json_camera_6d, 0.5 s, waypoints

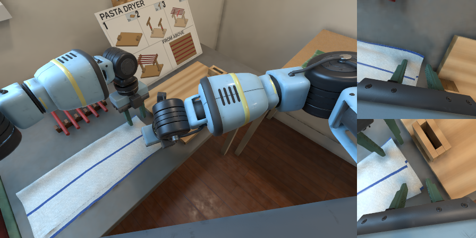R -62 60 553, -22 29 93, 91 -29 31, 45. L -149 -4 605, 4 71 71, 73 -51 47, 45. Base. Head -8 53. Camera 506, 0 -60 -80
{"right": {"position": [-0.062, 0.060, 0.553], "rotation": [-0.359, -0.913, 0.195, 0.907, -0.291, 0.306], "gripper": 0.045}, "left": {"position": [-0.149, -0.004, 0.605], "rotation": [-0.686, -0.496, 0.532, 0.726, -0.506, 0.465], "gripper": 0.045}, "base": [0.000, 0.000, 0.000], "head": [-0.138, 0.924]}

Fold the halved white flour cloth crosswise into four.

{"right": {"position": [-0.065, 0.063, 0.565], "rotation": [-0.361, -0.912, 0.193, 0.905, -0.293, 0.307], "gripper": 0.045}, "left": {"position": [-0.148, 0.006, 0.616], "rotation": [-0.686, -0.497, 0.532, 0.727, -0.507, 0.463], "gripper": 0.045}, "base": [0.000, 0.000, 0.000], "head": [-0.139, 0.923]}
